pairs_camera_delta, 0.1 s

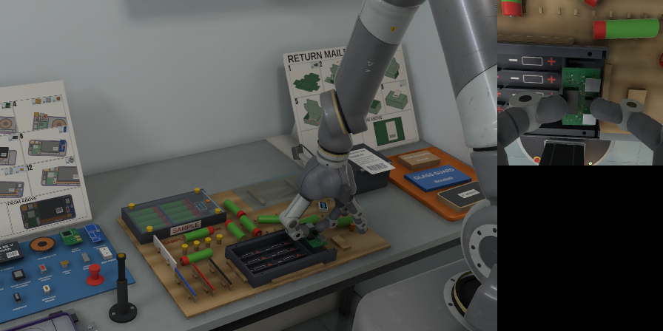R 128 134 1192, -15 83 54, 85 -18 50, 21, tips 0 -24 158, 30 111 168, 0 20 160, -30 109 169. Camera 720, 7 -88 -47

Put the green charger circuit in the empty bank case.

position x=+0 y=+4 z=+2 rotation rx=+0.0 ry=+0.1 rz=-0.1 grip=-15 thumb thumb_x=+0 thumb_y=+6 thumb_z=-2 index index_x=+0 index_y=+1 index_z=-1 middle middle_x=+0 middle_y=-8 middle_z=-4 ring ring_x=+0 ring_y=+1 ring_z=-1
